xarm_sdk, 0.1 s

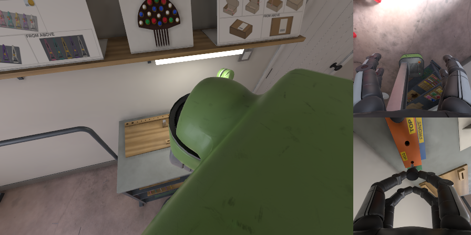R 232 -741 1000, 34 7 -94, -19 98 1, 20, tips 18 -17 146, 18 19 147, -18 6 142, -18 -6 143. L 47 569 1060, 0 0 -100, 100 -9 0, 126, tips 18 74 147, 18 -74 147, -18 -74 147, -18 74 147. Base. Head -60 52. Camera 68 -69 1666, 31 -54 -79, -87 -50 0
right.set_servo_cartesian([232.1, -741.1, 999.8, 179.4, 20.3, -169.3])
right.set_gripper_position(134)
right.move_thumb(18.4, -17.0, 146.3)
right.move_index(18.4, 18.9, 146.8)
right.move_middle(-18.4, 6.4, 142.3)
right.move_ring(-18.4, -5.5, 142.5)
left.set_servo_cartesian([46.6, 568.5, 1060.0, -179.9, 0.2, 84.8])
left.set_gripper_position(850)
left.move_thumb(18.4, 74.0, 146.6)
left.move_index(18.4, -74.1, 146.5)
left.move_middle(-18.4, -74.1, 146.5)
left.move_ring(-18.4, 74.1, 146.5)
base.move(0.0, 0.0, 0.0)
head.move(-60.1, 51.6)

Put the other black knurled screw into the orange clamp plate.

right.set_servo_cartesian([232.3, -739.8, 993.9, 180.0, 20.1, -169.4])
right.set_gripper_position(34)
right.move_thumb(18.4, -2.1, 140.4)
right.move_index(18.4, -2.7, 138.5)
right.move_middle(-18.4, -0.5, 139.2)
right.move_ring(-18.4, 1.4, 139.5)
left.set_servo_cartesian([46.8, 569.4, 1059.5, -179.8, 0.3, 84.8])
base.move(0.0, -0.1, 0.0)
head.move(-60.2, 51.6)
